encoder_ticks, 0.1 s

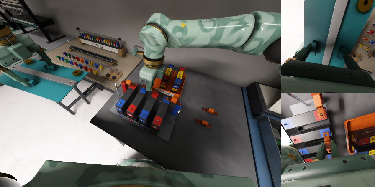R joints 112 16 -97 101 -111 102 -14, 445 -17 137, 0 0 -100, 92 -40 0, 17. L joints 108 78 -78 109 150 -138 -19, 421 419 208, 0 0 -100, 97 -24 0, 99. Torso joints 277. Base. Head 4 53. Camera 166 6 453, 60 4 -80, 7 -100 0
3325,2231,949,3199,784,3210,1887,17,3278,2934,1157,3287,3758,481,1828,99,277,0,0,2048,2092,2651

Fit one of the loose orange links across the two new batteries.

3317,2230,944,3200,779,3202,1886,0,3280,2934,1157,3287,3761,479,1830,89,277,0,0,2048,2093,2651
